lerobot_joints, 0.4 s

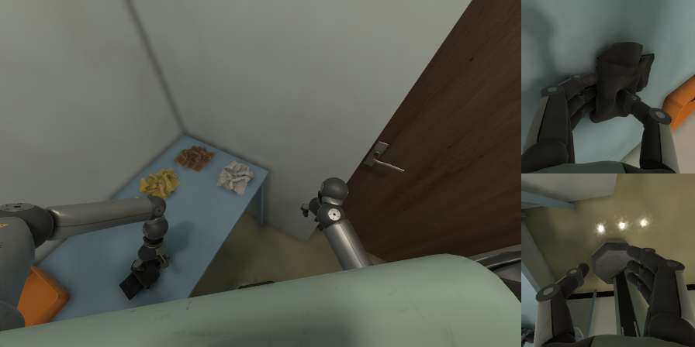R joints -12 10 -8 117 34 -105 107, 381 -270 936, 2 0 -100, -65 -76 -1, 57, tips 0 -38 145, 23 36 147, 0 36 147, -23 36 147. L joints 61 39 -116 80 -74 -21 84, 333 404 828, -29 42 -86, -47 72 51, 28, tips 0 22 143, 23 -24 146, 0 -24 146, -23 -24 146. Torso joints 940. Base. Head -9 54. Camera 126 -10 1657, 57 -9 -81, -15 -99 0
{"right_j1.pos": -11.8, "right_j2.pos": 10.3, "right_j3.pos": -7.8, "right_j4.pos": 116.6, "right_j5.pos": 34.0, "right_j6.pos": -104.7, "right_j7.pos": 107.2, "right_grip.pos": 45, "right_thumb_x.pos": 0.0, "right_thumb_y.pos": -38.2, "right_thumb_z.pos": 144.9, "right_index_x.pos": 23.0, "right_index_y.pos": 35.5, "right_index_z.pos": 146.7, "right_middle_x.pos": 0.0, "right_middle_y.pos": 36.1, "right_middle_z.pos": 146.6, "right_ring_x.pos": -23.0, "right_ring_y.pos": 36.0, "right_ring_z.pos": 146.7, "left_j1.pos": 60.6, "left_j2.pos": 39.0, "left_j3.pos": -116.1, "left_j4.pos": 80.3, "left_j5.pos": -74.0, "left_j6.pos": -21.0, "left_j7.pos": 83.9, "left_grip.pos": 22, "left_thumb_x.pos": 0.0, "left_thumb_y.pos": 22.0, "left_thumb_z.pos": 143.2, "left_index_x.pos": 23.0, "left_index_y.pos": -23.7, "left_index_z.pos": 146.0, "left_middle_x.pos": 0.0, "left_middle_y.pos": -23.9, "left_middle_z.pos": 146.0, "left_ring_x.pos": -23.0, "left_ring_y.pos": -24.0, "left_ring_z.pos": 145.7, "t1.pos": 940.1, "forward.pos": 0.0, "left.pos": 0.0, "turn_left.pos": 0.0, "pan.pos": -8.7, "tilt.pos": 54.3}

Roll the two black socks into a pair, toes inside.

{"right_j1.pos": -11.8, "right_j2.pos": 10.3, "right_j3.pos": -7.8, "right_j4.pos": 116.6, "right_j5.pos": 34.0, "right_j6.pos": -104.8, "right_j7.pos": 107.1, "right_grip.pos": 45, "right_thumb_x.pos": 0.0, "right_thumb_y.pos": -37.9, "right_thumb_z.pos": 144.9, "right_index_x.pos": 23.0, "right_index_y.pos": 36.3, "right_index_z.pos": 146.8, "right_middle_x.pos": 0.0, "right_middle_y.pos": 36.4, "right_middle_z.pos": 146.7, "right_ring_x.pos": -23.0, "right_ring_y.pos": 36.4, "right_ring_z.pos": 146.8, "left_j1.pos": 58.8, "left_j2.pos": 30.7, "left_j3.pos": -117.4, "left_j4.pos": 70.3, "left_j5.pos": -80.4, "left_j6.pos": -18.7, "left_j7.pos": 85.6, "left_grip.pos": 13, "left_thumb_x.pos": 0.0, "left_thumb_y.pos": 15.0, "left_thumb_z.pos": 142.0, "left_index_x.pos": 23.0, "left_index_y.pos": -18.5, "left_index_z.pos": 145.9, "left_middle_x.pos": 0.0, "left_middle_y.pos": -17.9, "left_middle_z.pos": 145.8, "left_ring_x.pos": -23.0, "left_ring_y.pos": -17.9, "left_ring_z.pos": 145.6, "t1.pos": 940.0, "forward.pos": 0.0, "left.pos": -0.1, "turn_left.pos": 0.0, "pan.pos": -8.7, "tilt.pos": 54.3}
